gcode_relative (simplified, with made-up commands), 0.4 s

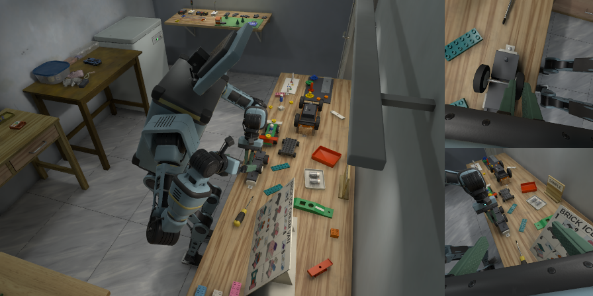R 334 -290 352, 39 73 -56, 90 -42 9, 110. L 318 -1 86, -3 -37 -93, -99 10 0, 12. Base. Camera 502 -1114 1127, -21 74 -64, 97 23 -4

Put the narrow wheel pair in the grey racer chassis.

T2 G91 G1 X-0.1 Y0.4 Z-10.2 A0.0 B0.0 C0.0 S6.6
